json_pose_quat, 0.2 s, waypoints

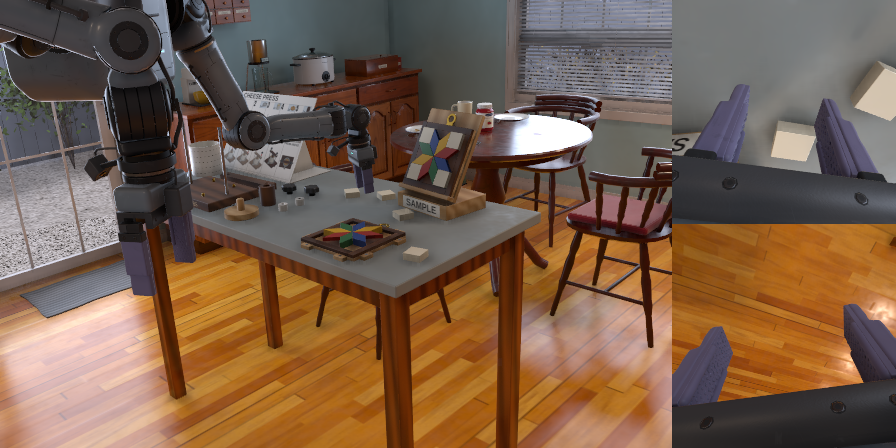R 356 -448 280, 0 0 -100, 0 100 0, 94. L 344 667 56, 8 5 -100, -56 83 0, 56. Base. Camera 806 -1134 607, -28 90 -34, 96 27 -7
{"right": {"position": [0.356, -0.448, 0.280], "rotation": [0.000, 0.000, 1.000, 0.000], "gripper": 0.094}, "left": {"position": [0.344, 0.667, 0.056], "rotation": [0.043, -0.290, 0.956, 0.012], "gripper": 0.056}, "base": [0.000, 0.000, 0.000]}

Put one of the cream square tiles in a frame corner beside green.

{"left": {"position": [0.352, 0.678, 0.056]}}
